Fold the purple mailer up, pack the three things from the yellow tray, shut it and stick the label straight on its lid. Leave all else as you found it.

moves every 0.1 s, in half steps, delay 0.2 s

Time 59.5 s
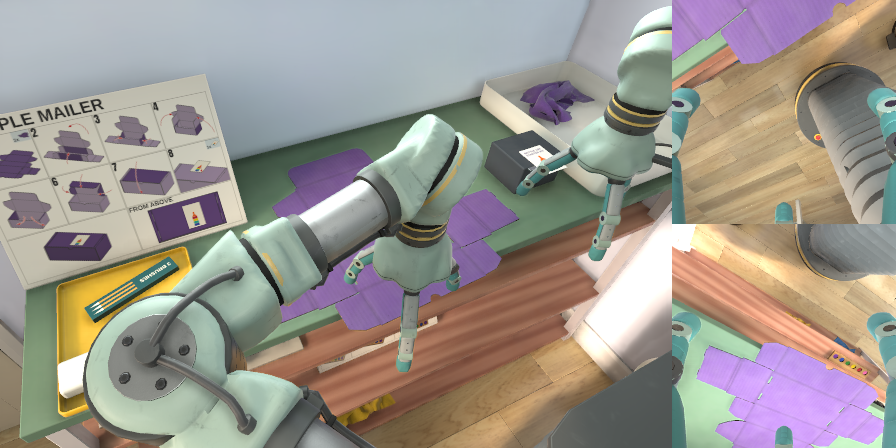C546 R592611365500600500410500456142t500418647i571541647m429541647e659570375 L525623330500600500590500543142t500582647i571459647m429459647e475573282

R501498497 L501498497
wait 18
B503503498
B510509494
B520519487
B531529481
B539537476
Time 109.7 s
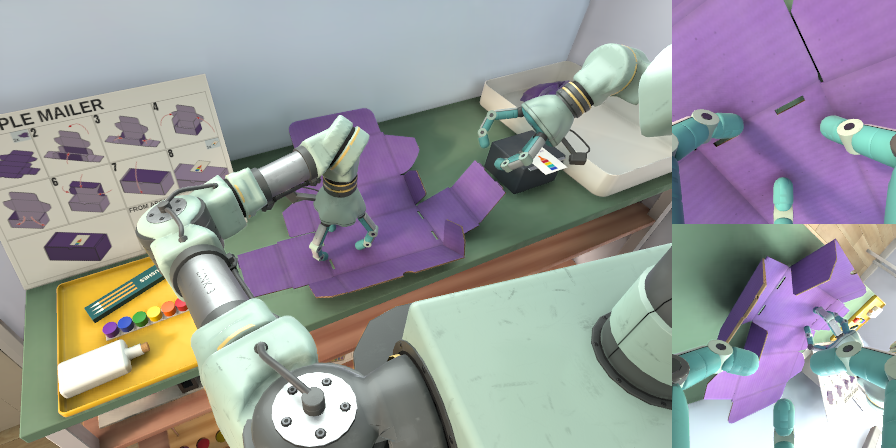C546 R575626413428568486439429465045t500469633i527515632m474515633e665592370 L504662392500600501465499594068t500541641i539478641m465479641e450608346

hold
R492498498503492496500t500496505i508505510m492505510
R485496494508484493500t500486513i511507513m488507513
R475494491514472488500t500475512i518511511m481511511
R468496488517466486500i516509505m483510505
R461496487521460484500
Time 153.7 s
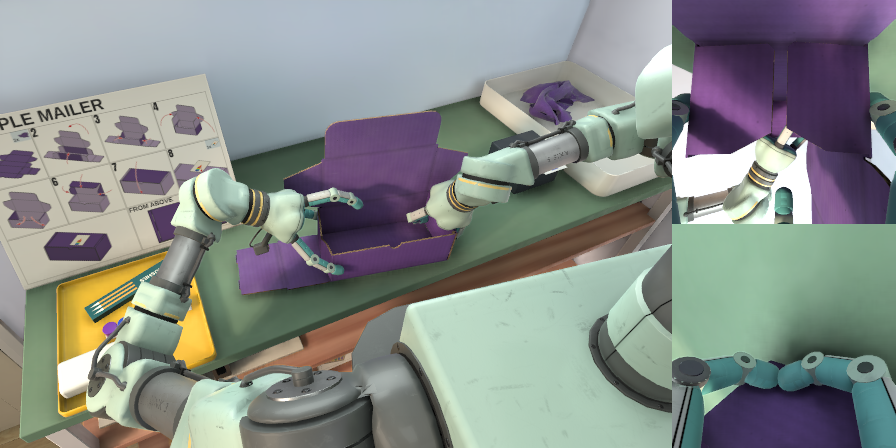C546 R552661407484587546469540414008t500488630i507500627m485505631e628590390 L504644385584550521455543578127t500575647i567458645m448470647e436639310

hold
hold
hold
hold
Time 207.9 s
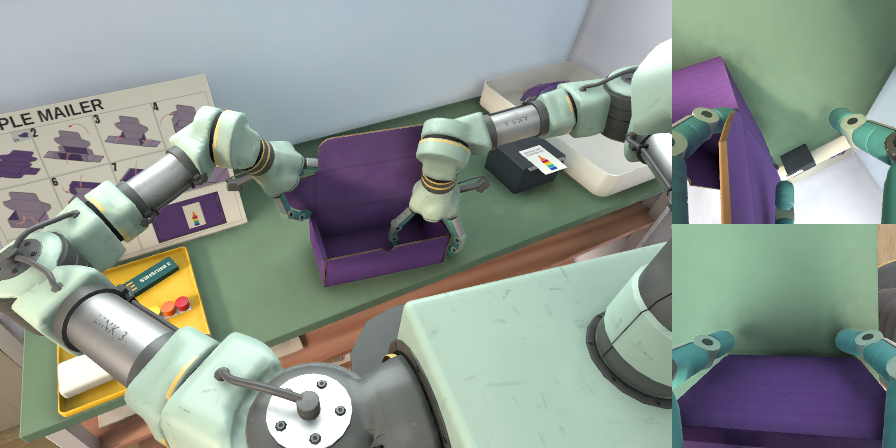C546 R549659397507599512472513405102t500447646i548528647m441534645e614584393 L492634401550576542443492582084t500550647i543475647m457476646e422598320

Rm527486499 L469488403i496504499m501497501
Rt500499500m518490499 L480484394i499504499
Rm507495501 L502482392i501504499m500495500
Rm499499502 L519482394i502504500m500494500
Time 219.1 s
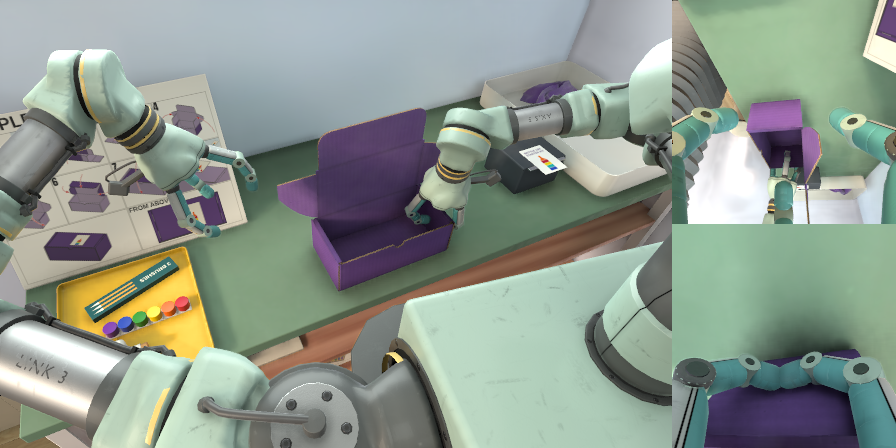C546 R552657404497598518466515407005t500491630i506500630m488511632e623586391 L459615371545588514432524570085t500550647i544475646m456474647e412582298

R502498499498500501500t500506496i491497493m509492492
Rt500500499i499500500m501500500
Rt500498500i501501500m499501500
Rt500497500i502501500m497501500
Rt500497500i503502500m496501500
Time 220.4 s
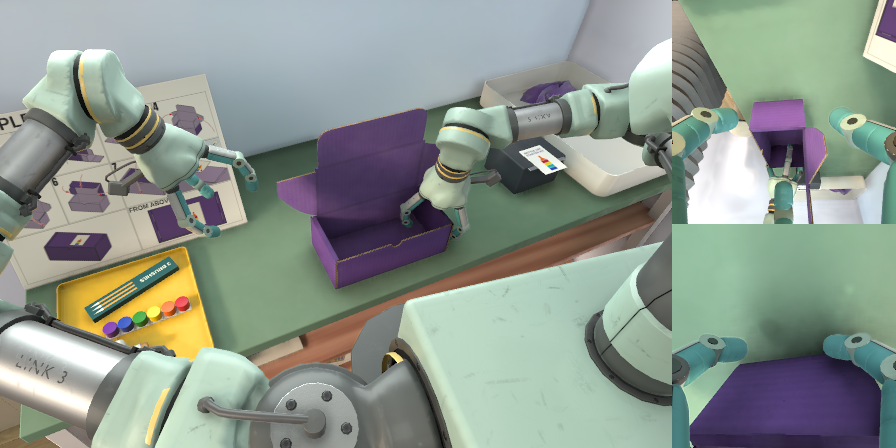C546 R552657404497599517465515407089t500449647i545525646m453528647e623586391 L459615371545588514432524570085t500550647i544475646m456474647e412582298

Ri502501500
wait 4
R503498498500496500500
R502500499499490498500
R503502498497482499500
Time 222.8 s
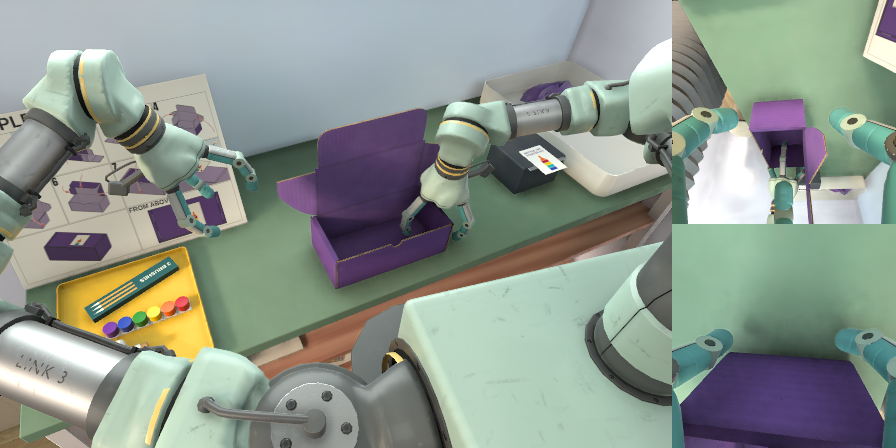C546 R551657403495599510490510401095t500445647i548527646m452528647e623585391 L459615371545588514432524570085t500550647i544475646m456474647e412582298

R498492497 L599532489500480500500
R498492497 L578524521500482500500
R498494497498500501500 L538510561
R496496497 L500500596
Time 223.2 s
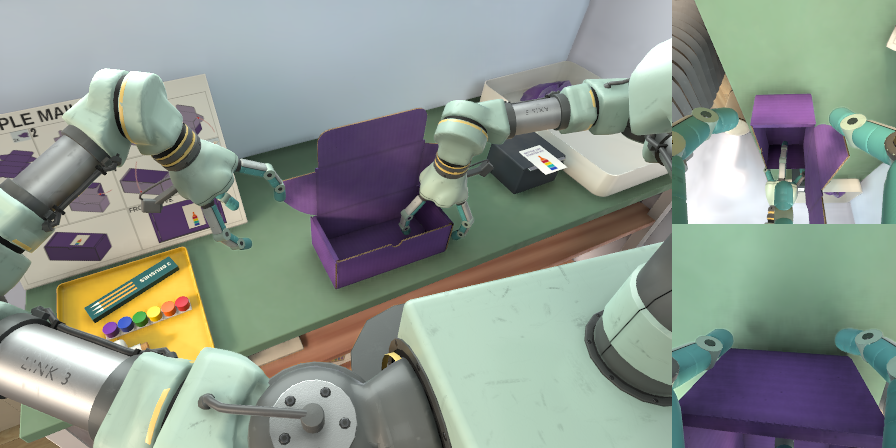C546 R550656402496599510490510401095t500445647i548527646m452528647e622584391 L473620370543588518426524563085t500550647i544475646m456474647e413586301

L481494614
R498502497501500497500 L477506607
R500506496503500494500 L480532589
R497516495504500486500 L487554560
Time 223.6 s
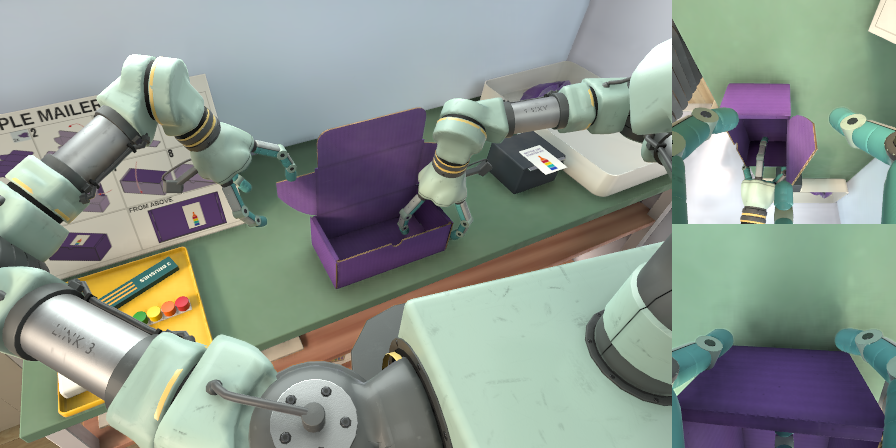C546 R550656402496599509490509401095t500445647i548527646m452528647e622584391 L472620387543588518424524561085t500550647i544475646m456474647e418585314

R494524494505502481500 L493566529
R492528493507502480500 L499554507
R491526491506502483500 L501532497
R495524491506502485500
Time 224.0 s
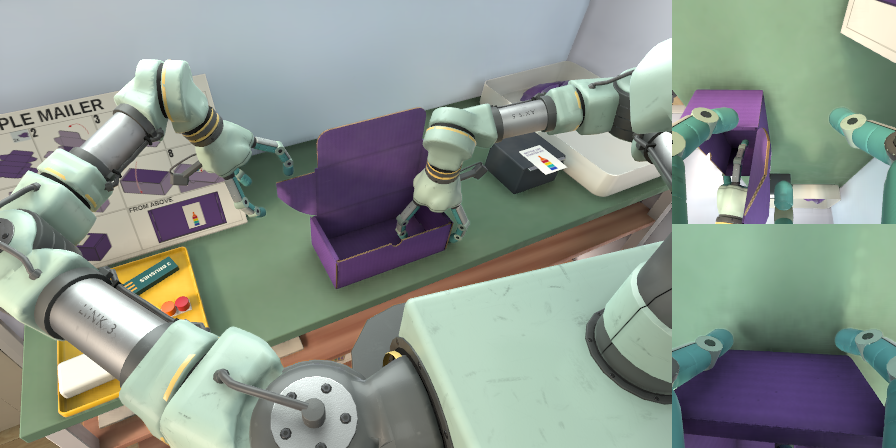C546 R549659402504599512490513401094t500445647i548527646m453528646e615584392 L470630395543588518424524561085t500550647i544475646m456474647e421590318

R500524496m497501501
Rm495502502
Ri497502501
Ri497503501m494503503
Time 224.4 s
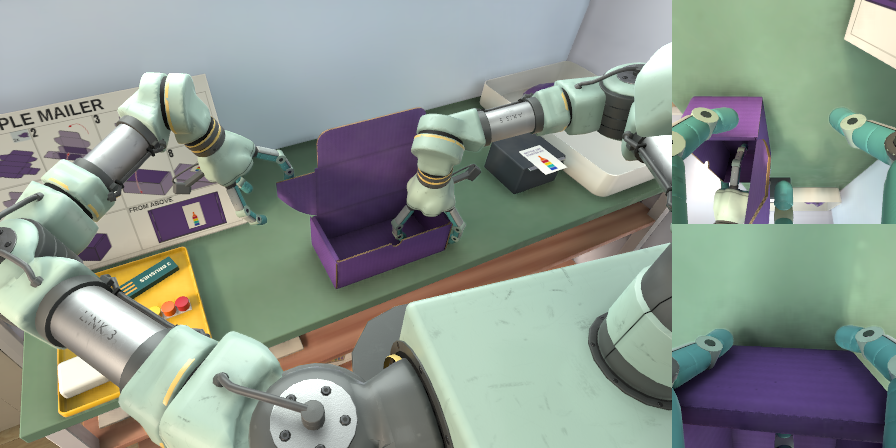C546 R548660401507599514491514401093t500445647i550526646m455526644e612584393 L470631394543588519424524561085t500550647i544475646m456474647e421591318

Rm493503503
Ri496502501m492503504
Rm492504504
Ri496501501m491504504 L498498501
Ri496501500m490504503
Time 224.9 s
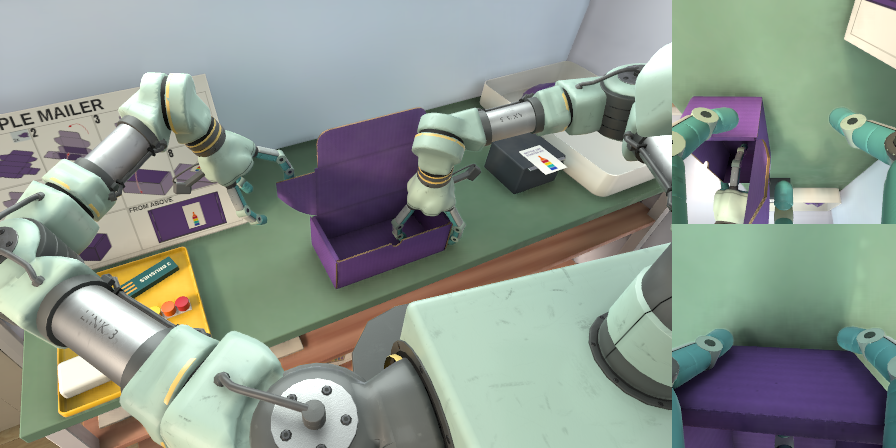C546 R548659401506599513491514401093t500445647i550528647m455526645e612584393 L470632394543588519424524561085t500550647i544475646m456474647e421591318

Ri496500500m489505503
Rm488505502 L498500501
Rt500499500m487506502
hold
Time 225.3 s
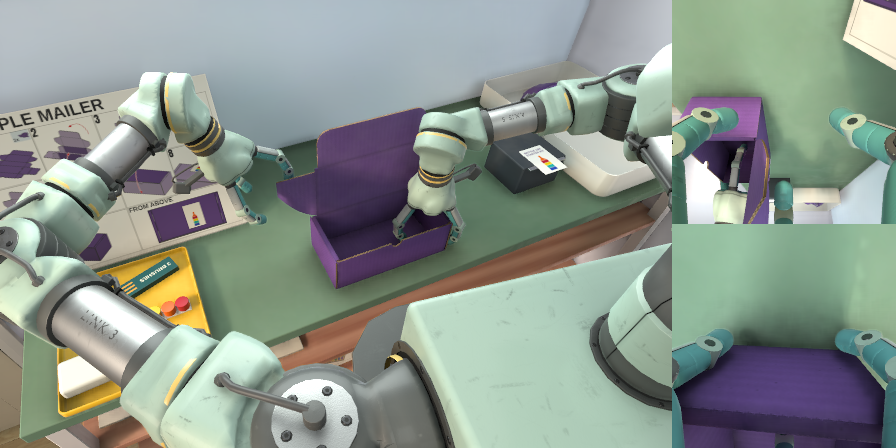C546 R548659401505599513491514401092t500445647i547528647m456526647e613584393 L470632394543588519424524561085t500550647i544475646m456474647e421591318

Rm486506502
Rt500499499i498501500m485507501 L501498497
Rm484507501 L499500489
Ri499501500 L495504478
Rm483508501 L492506461
Rm482508500 L497506449502500499500
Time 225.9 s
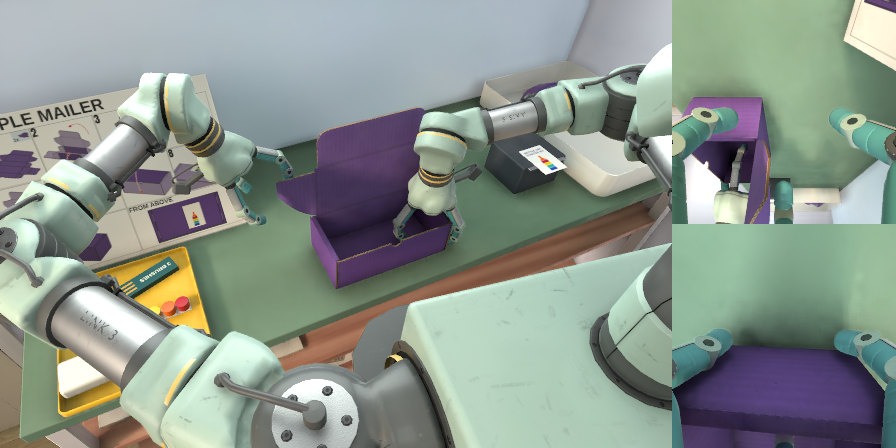C546 R548659401505599513491514401092t500444646i547528647m455526647e613584393 L470632394543588519424524561085t500550647i544475646m456474647e420591318

Ri500501500 L506504442503500496500
Rm481508500 L518504442503500494500
Rt500500501m481509500 L529504445502500492500
Rm480509500 L537504452504500491500
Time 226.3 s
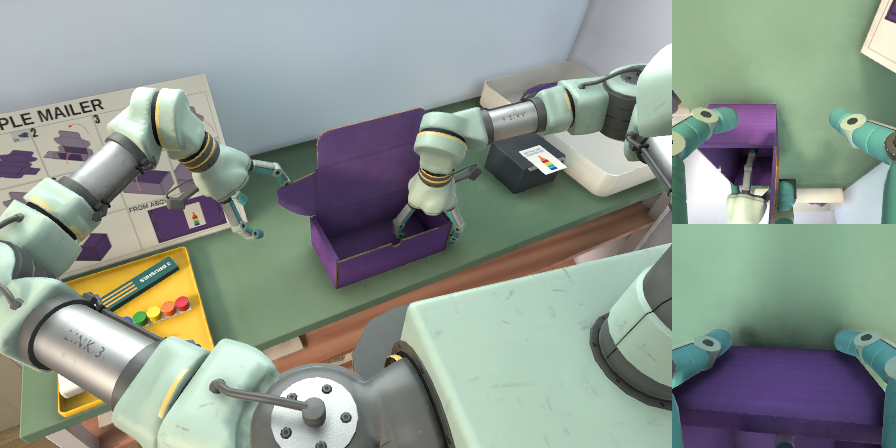C546 R548659401505599513490514401093t500444646i547528647m455526647e613584393 L470633384544588520424524561086t500550647i544475646m455475647e416592309

Ri500500499m479509499 L539504463
L537502475503500494500m502499500
Ri501500500m478510499 L524500486
Lm501497500
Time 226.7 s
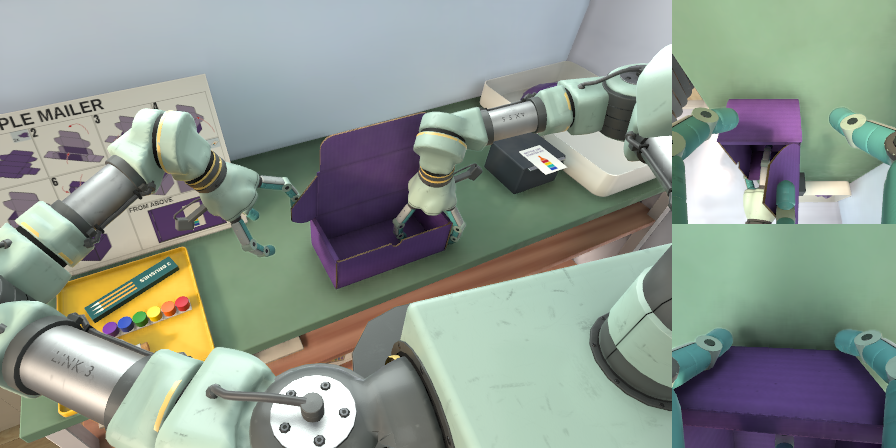C546 R548659401506599513490514401092t500444647i547528646m455527647e613584393 L476634378547586522425526561084t500550647i544475646m456477647e415594305

Rm477510498 Lm500496500
Rt500500499i500501500m476510498 Lm500495500
Lm499495500
Rm475510498 Lm499494500
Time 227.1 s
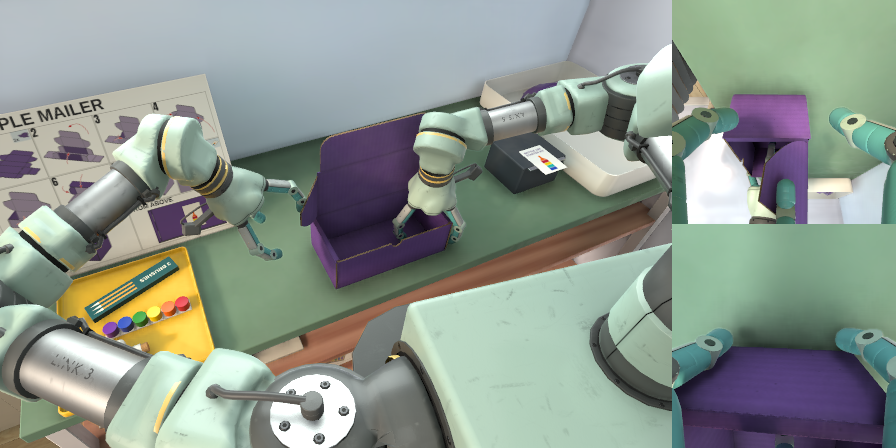C546 R548659401506599513490514401093t500445647i549528646m455527646e613584393 L478634377548585522425526561083t500550647i544475646m457478646e414595304

Rm475511498
Rm474511498 L508500498502502499500m498495500
L519500494501502497500m498495500e501500502
Rt500498500i499501500 L538502495502502495500e502502508
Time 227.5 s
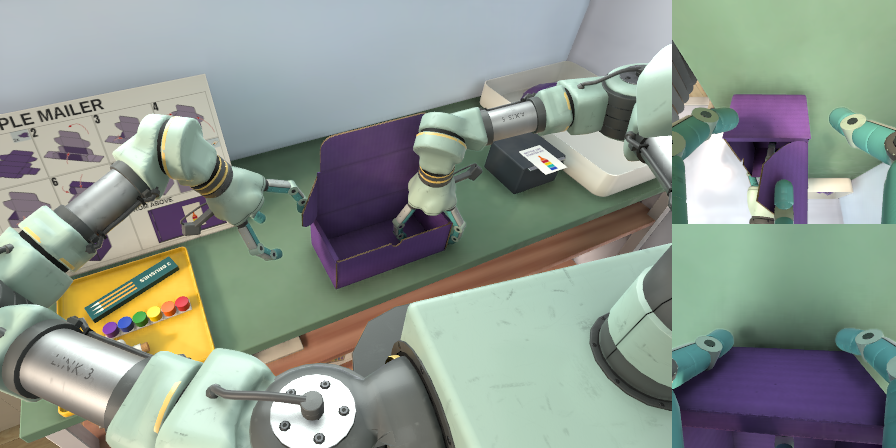C546 R548659401506599513490514401093t500445646i548528646m454527646e612584393 L478634377548585522425526561084t500550647i544475646m458475646e414595304

L556502501503500494500m498495500e511510524
L567502513509500495500m497496500e513514532
Rm473512497 L568500528517500502500e518516540
L560498542528502510500
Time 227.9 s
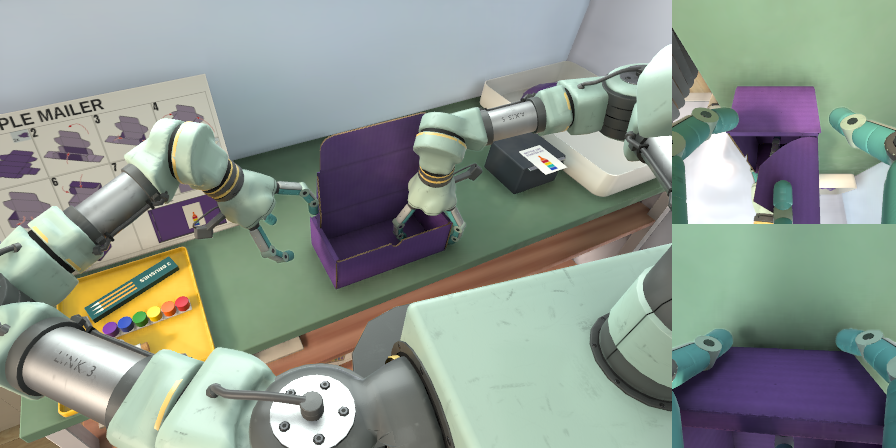C546 R548659401506599513490514401094t500444646i548528646m454527646e613584393 L486634377551583524426527562085t500550647i544475646m457474646e416596306

Ri499500500 L549498555537502516500
L535498563542500518500m496499500
Rt500501500 L523498570545500519500m496500501
Rm473511497 L510498568539500517500
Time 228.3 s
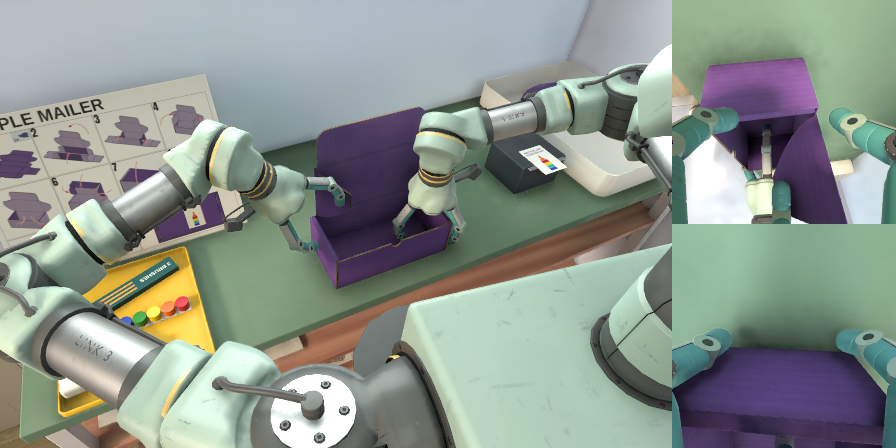C546 R548659401506599513490514401094t500444646i548528646m454527646e612584393 L495634385545581538426511566086t500550647i544475646m457472646e419598314

Ri500499500 L501498559530500513500m497501500
L496498543m498502500
L495498523509498504500m499503500
Lm499503500
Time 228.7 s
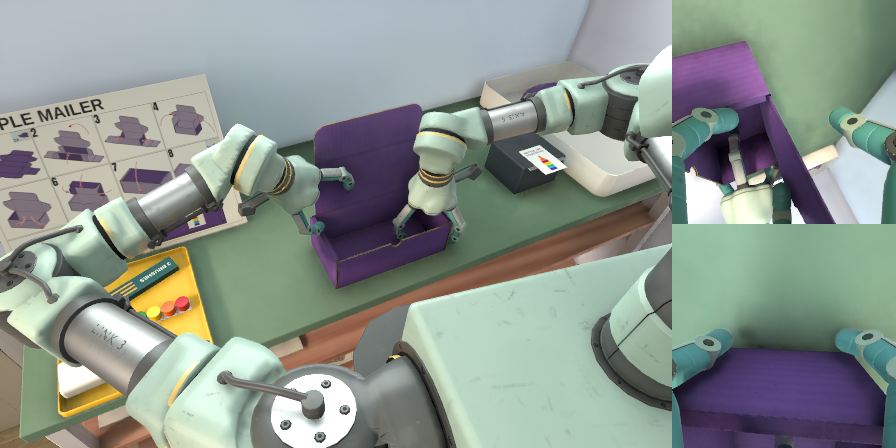C546 R548659401506599513490514401094t500444646i548528646m454527646e612584393 L496634395539576552426493567087t500550647i543475646m455472647e421600317

Ri500500501 L497500504m499504500
Rm473511497 Li501501501
Lm500505500
hold
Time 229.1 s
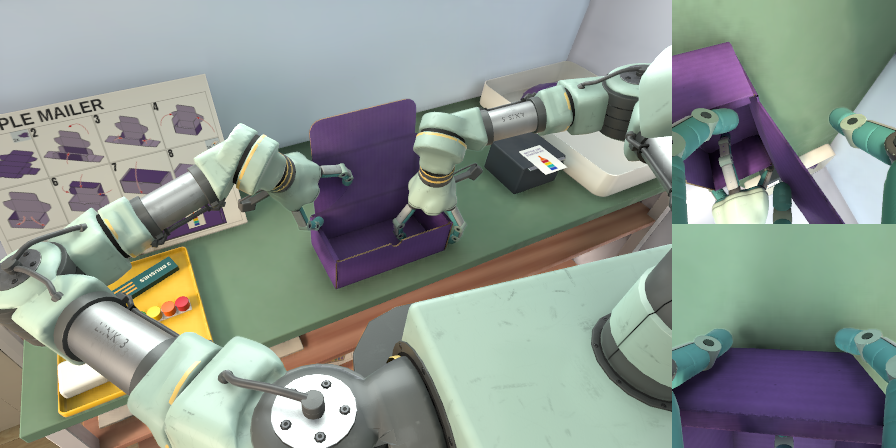C546 R548659401506599513490514401094t500444646i548527647m453527646e612584393 L495634397538575554426490566086t500550647i543474646m455472647e422600318

Lm500505500
Ri499501499 Li502500500
Lm501505500
Li503500500
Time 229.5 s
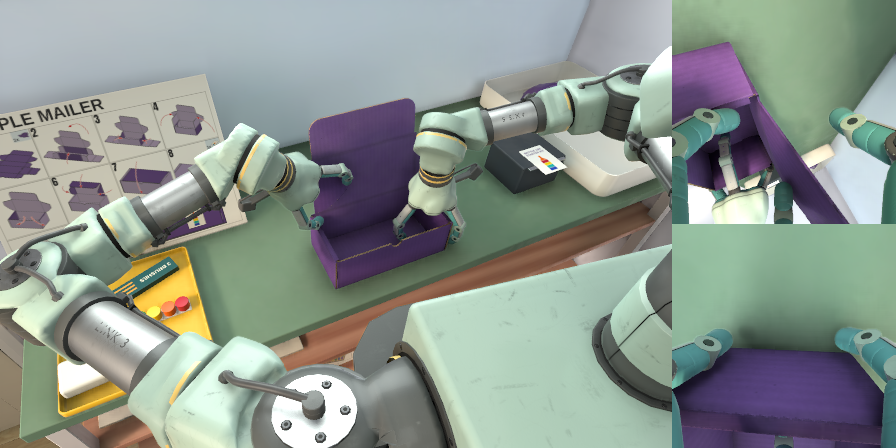C546 R548659401506599513490514401094t500444646i548527647m453527646e612584393 L495634397538575554426490566085t500550647i543475647m455474647e422600318

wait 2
Li503500500m501504499
hold
Li503500500m501504499
L496502489496500497500m501504500
Ri501500500 L497502470490500494500i503500500
L493500442482500492500
L491500418473498488500i504499500m501502500
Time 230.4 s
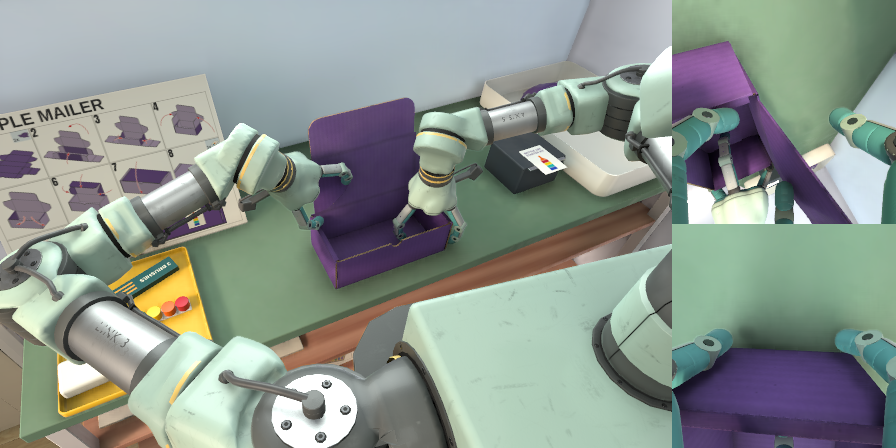C546 R548659401506599513490514401094t500444646i548528646m453527646e612584393 L496633397538575554426490566084t500550647i543475647m456475646e422600318

Rm472511496 L492496404466500484500i502499500m501501500
L503492402461500483500i499499500m501500500
L520488404461500483500i498500500m500499500
L540486407466500484500m499497500e496488493
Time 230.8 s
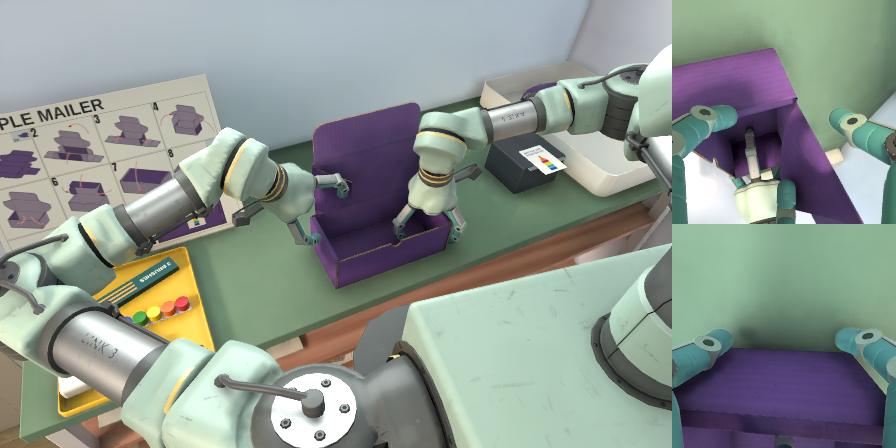C546 R548659401506599513490514401094t500444646i548528646m453527646e612584393 L495634385543579544425503566085t500550647i546475647m457478646e418599312

L548486414473500488500
Rm473511497 L547488428482500492500
L534492449488500495500
L518496471
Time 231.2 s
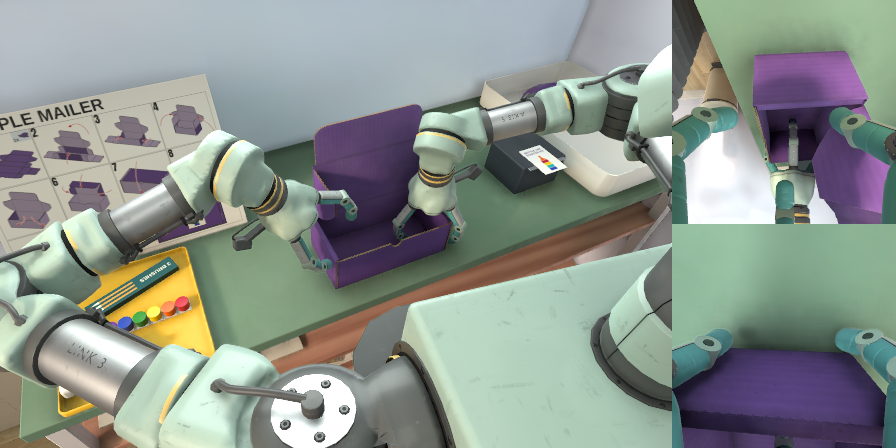C546 R548659401506599513490514401094t500444646i548528646m453527645e612584393 L501632367550582527426524563085t500550647i544475647m457476646e417597309

hold
hold
Ri499501501
Rm474511498
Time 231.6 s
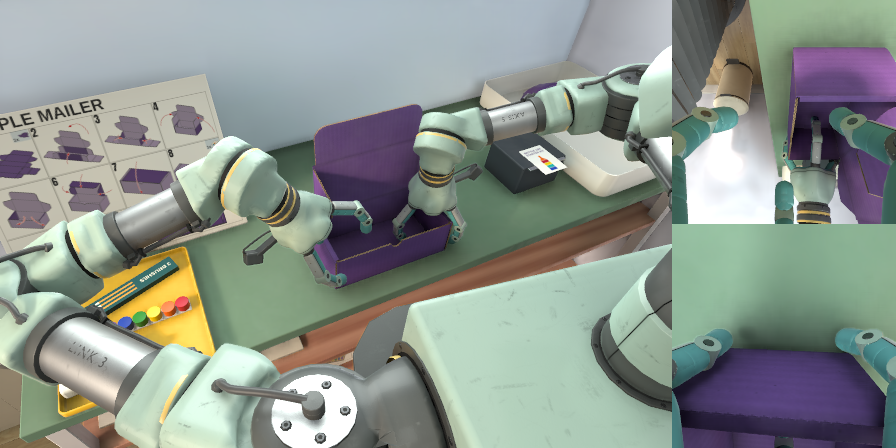C546 R548659401506599513490514401094t500444646i548528646m453527646e612584393 L504631362552582524427528562085t500550647i544475647m456475646e417597310

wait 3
L498500501
hold
Ri500500499
Rm474510498
Ri500499499
hold
R498522497t500498500i502501500m472512497 L500498500
R498506497i503502500 L506498503495496503500
R498482497t500498500 L515498506489492509500
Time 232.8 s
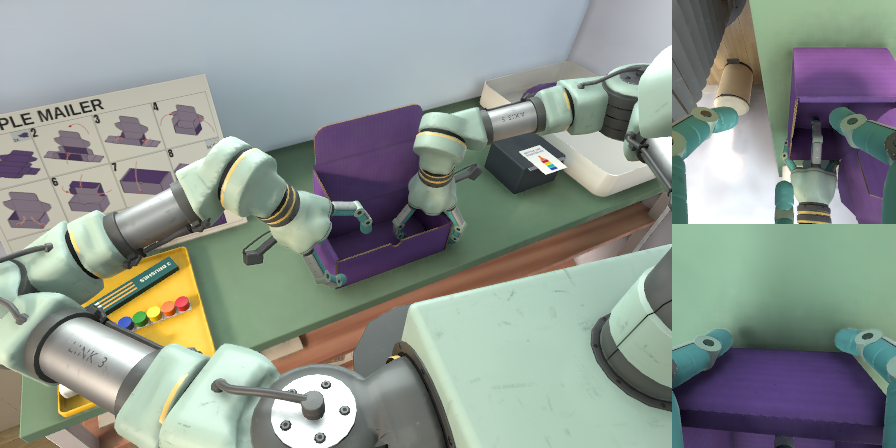C546 R548659401506599513490514401094t500444646i548527646m453527646e612584393 L504631362552582524427528562085t500550647i544475647m456475646e417597310

R500442496 L525498511484484516500
R501398497m490506497 L533496514479478521500
R503362496m515494502 L542494513477474524500
R510358497500500500500m521491503 L544494514475474525500
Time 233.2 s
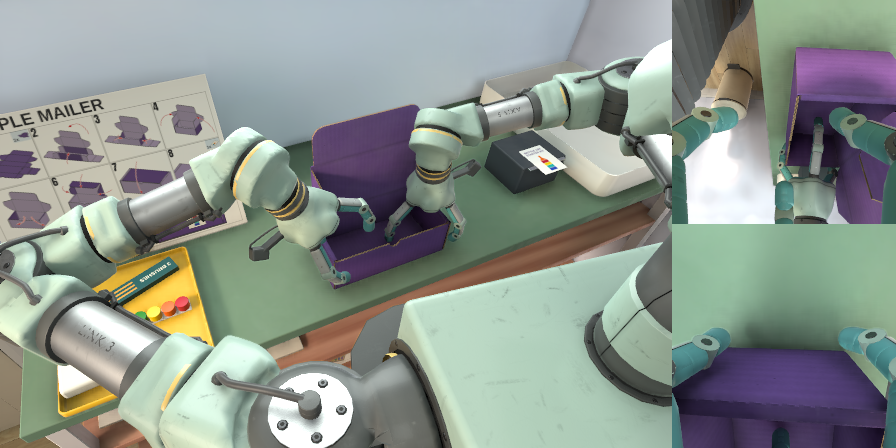C546 R548655401509599514491515402116t500443646i551529646m427538644e611581393 L506632364546586521422528556085t500550647i544475647m456475646e419596315

R536388503491500509500m519492502 L545496516475474525500
R564426513484500520500m510496501 L543498520475474525500
R588456518478498530500 L544500521475474525500
R596466520475498534500 L545500523473474526500
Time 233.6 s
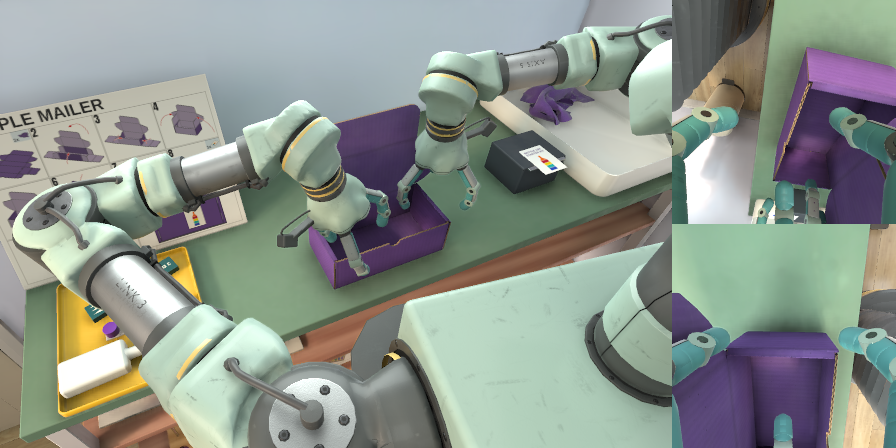C546 R552633402506599511490512401101t500442646i551529646m448530646e618566390 L513631367529595513410522538085t500550647i544475647m456475646e432588335

R597468517475498534500e633522460 L544500521473474526500
R591470516476498531500 L541500521475474525500
R576474513480498530500 L535502522477476524500
R560478510483500523500 L528506526480478522500
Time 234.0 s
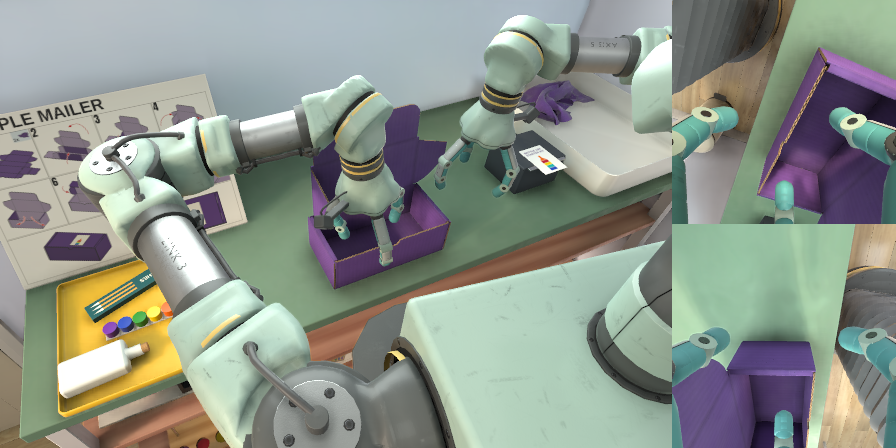C546 R565628405489599499490497401100t500442646i551529646m449529646e636569386 L519632370515599503404514523085t500550647i544475647m456475646e443584345

R537486505490500515500 L510514535485484515500
L497520540
L488518532
hold
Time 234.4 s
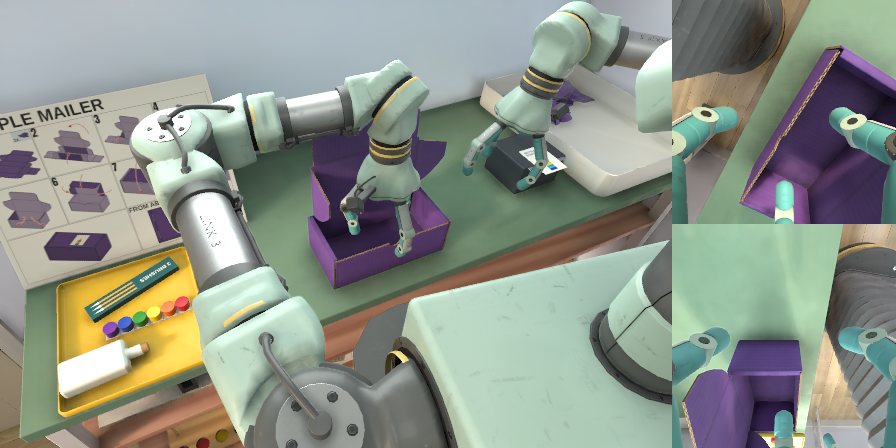C546 R575625406476597490492487401100t500442646i551529646m450529646e650572380 L523633375503600492401504510085t500550647i544475647m456475646e456579353

hold
hold
hold
hold
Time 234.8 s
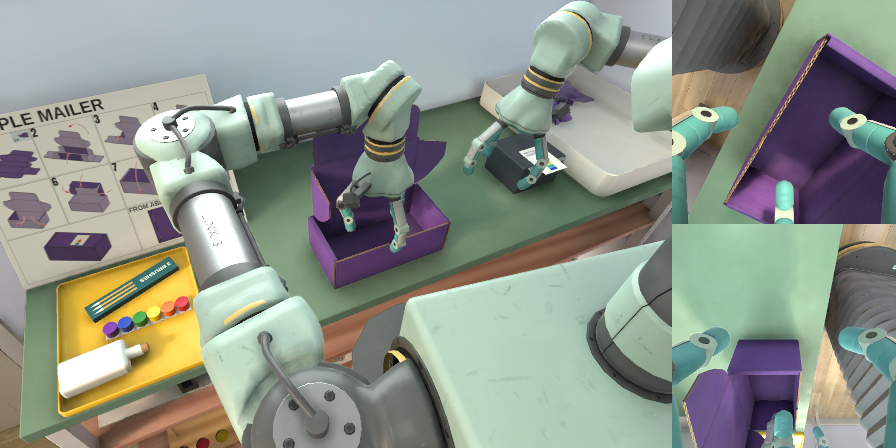C546 R575625406476597489492487401100t500442646i551529646m450529646e651572379 L522635379503600492401504509085t500550647i544475647m456475646e456580353

hold
L498498497
R494496497 L499496494
hold
hold
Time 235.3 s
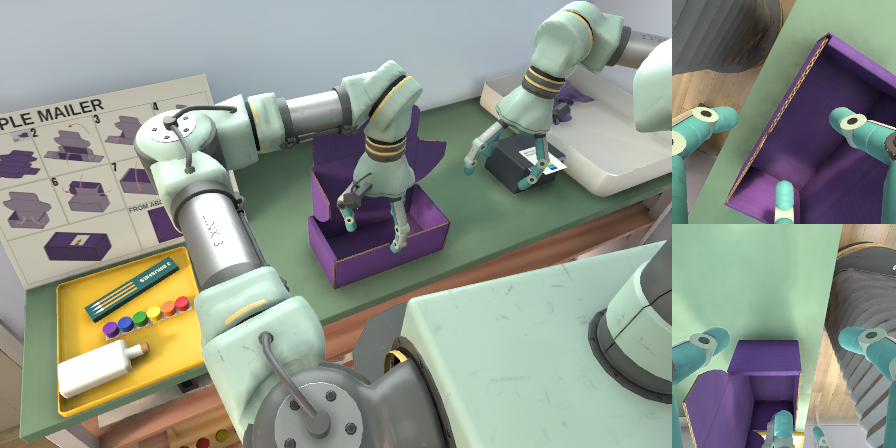C546 R575625406476597489492487401100t500442646i551529646m450529646e651572379 L522635378503600492401504510085t500550647i544475647m456475646e456580353

hold
hold
R499494503497500506500t500505500i495497500m505498500 L494520501
R497488511493500516500t500507500 L491546505
R496484523488500527500t500502500i495497500m505497500 L490582506
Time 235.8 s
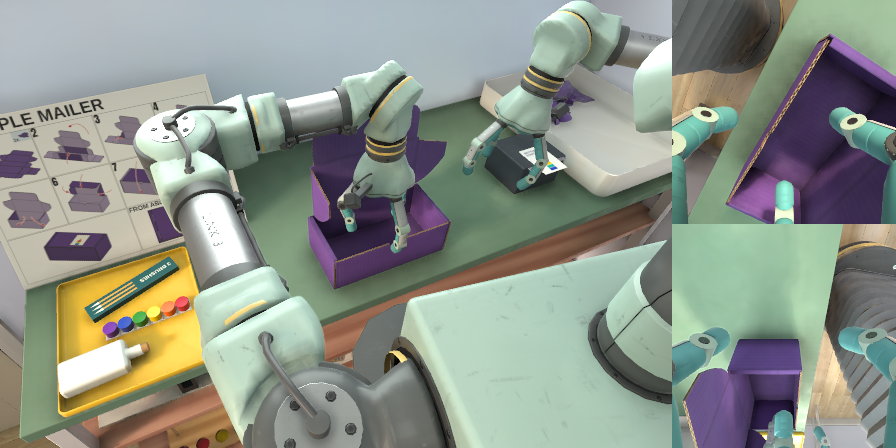C546 R574625406476597489492487401100t500442646i551529646m450529647e651572380 L522635378503600492401504510085t500550647i544475647m456475646e456580353

R490480535484500534500t500501500i496498500m503498500 L494602506
R475480557488500527500m502498500 L495602503
R457480579492500518500t500502500 L497588502
R442482594i496498500m504498500 L497564499
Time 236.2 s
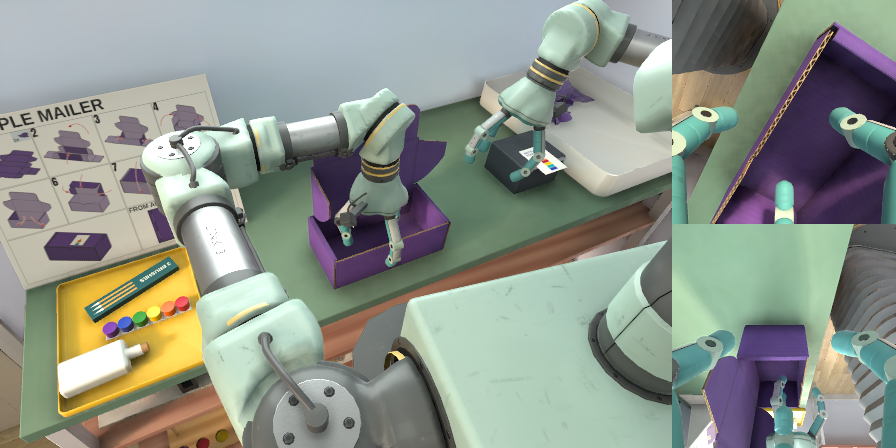C546 R573622410462591483494479402088t500447646i545526646m455526646e652575379 L521649379503600492401504509085t500550647i544475647m456475646e456587353

R437490597t500506500i491495500m509495500 L497546499
R445516586t500501500i501500500m500501500 L498534497
R457542567m497502500 L500530496
R476564539 L500526496
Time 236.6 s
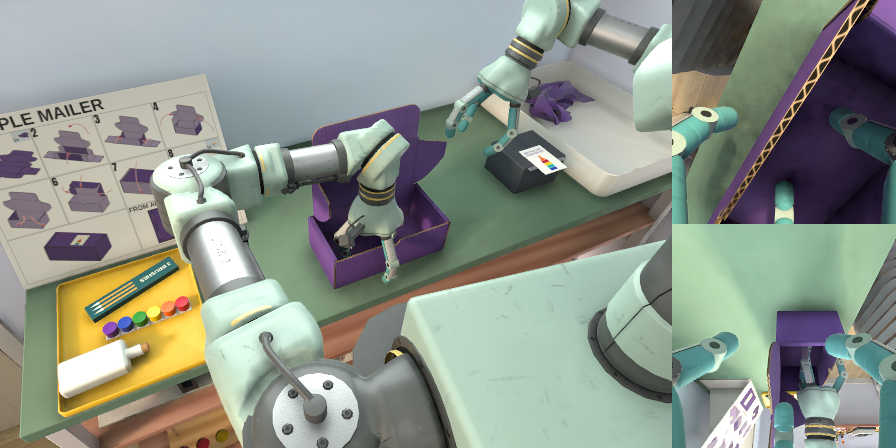C546 R564620426457588480496476403077t500451646i539523646m461523647e640575385 L521660380503600492401504509085t500550647i544475647m456475646e456596353

R489564517m498501500
R497546504
R498524501 Lm499499502
hold
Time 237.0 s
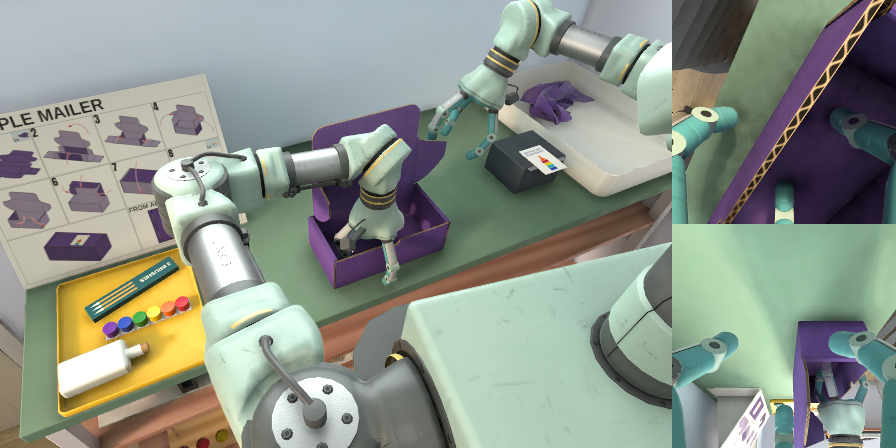C546 R560630432457588480496476403085t500449646i544525646m457525647e629579389 L521660380502600495400503509085t500551646i544475647m457475645e456596353

hold
Lm499498503
Lm498498503
Lt500499501
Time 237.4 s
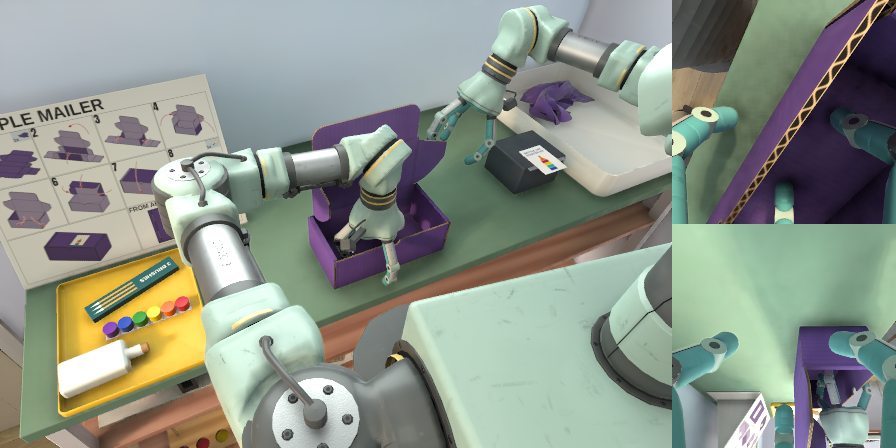C546 R560632433457588481496477403085t500449646i544525646m457525647e630581389 L521660380502600495400503509085t500551646i544475647m457475645e456597353

hold
R500498500 Lt500498501
Lm496497502
hold
R500498500 Lm495497502
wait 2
R506502490 Lm494497502
R512504480
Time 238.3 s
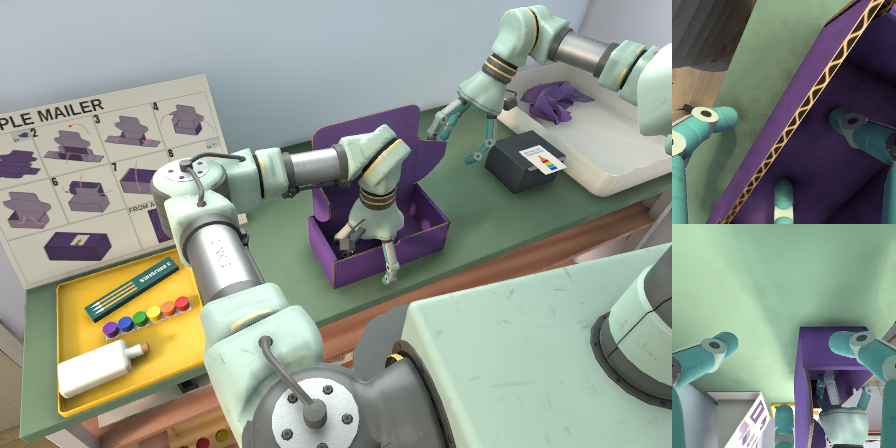C546 R560632433457588481496477403085t500449646i544525646m457525647e630581389 L521660380503600496400503509084t500551647i544475647m458475646e456597353

R521508463497500504500
R524508452497498506500 Lm493497502
R520508441495498507500 Lt500499500m493496502
R512506439496500509500
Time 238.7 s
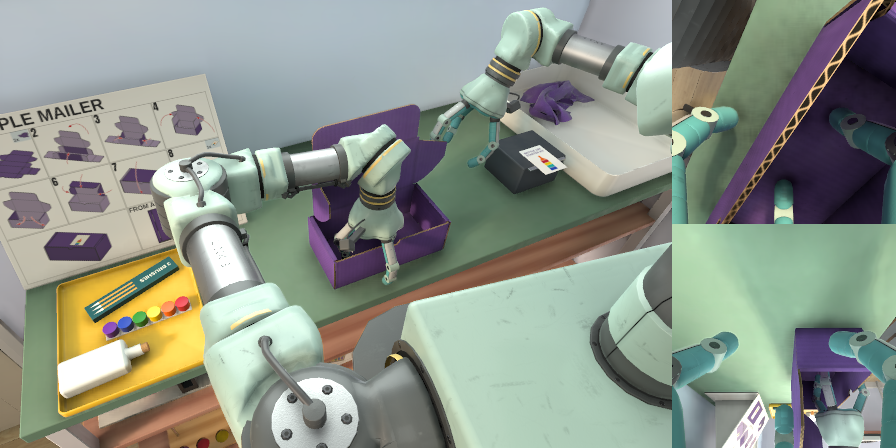C546 R562632430457588481496477403085t500449646i544525646m457525647e633581388 L521660380503600496400503509084t500550647i544475647m458475646e456597353

R501504444 Lm492496502
R495502455497500506500
R492500470
Rm499504500 Lm491495502
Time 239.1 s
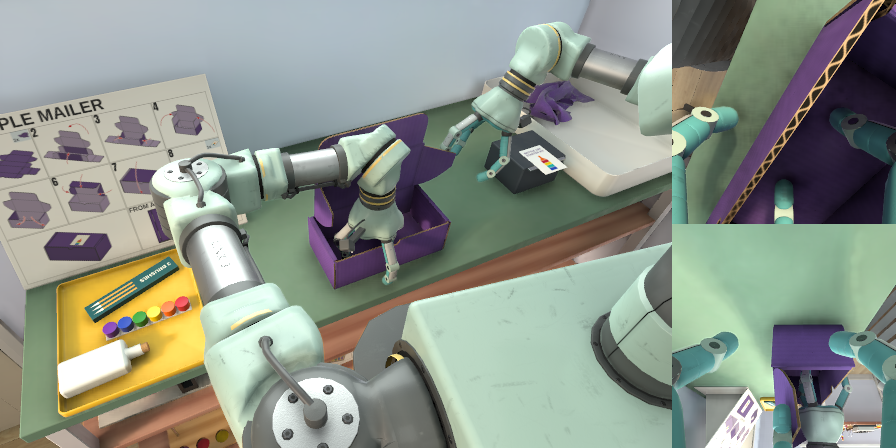C546 R565634420453586479497474403084t500449646i544525646m457523646e644585384 L521660380503600496400504509084t500551646i544475647m458476647e456597352

Rm498505500 Lt500498501
hold
Rm497506500
Lm490494501
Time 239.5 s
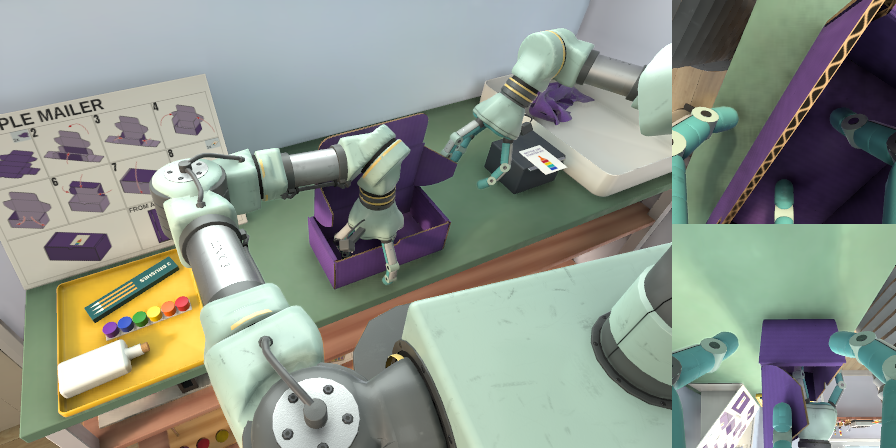C546 R564634417452585478497473404083t500449646i544525646m458522646e645586384 L521660380503600496400504509084t500551646i544475647m458476647e456597352

R496498493m497506500 Lt500498500
R495500482499500503500 Lm489494501
R485500469498500505500m497505500
R472502458497500506500m496505500
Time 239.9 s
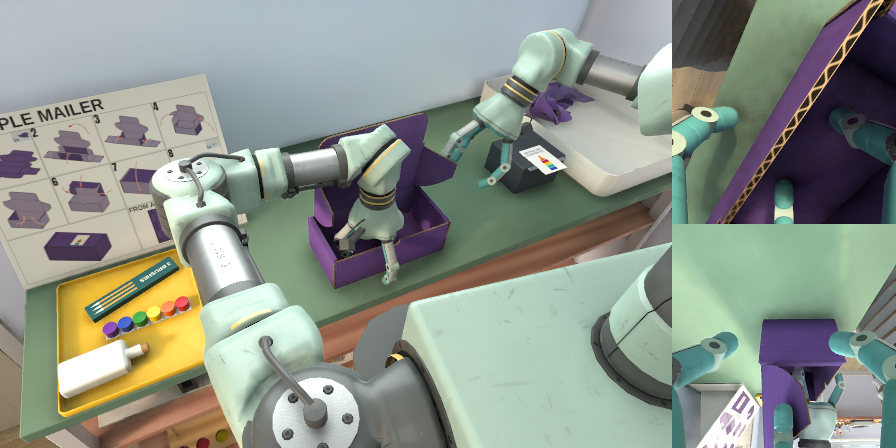C546 R564634417452585478497473404084t500449646i544525646m458524646e645586384 L521660380503600496400503509084t500551647i544475647m458475647e456597352

R458502457499500507500
R447502463501500506500 Lm488494501
R440500474511500508500
R438500487522500511500
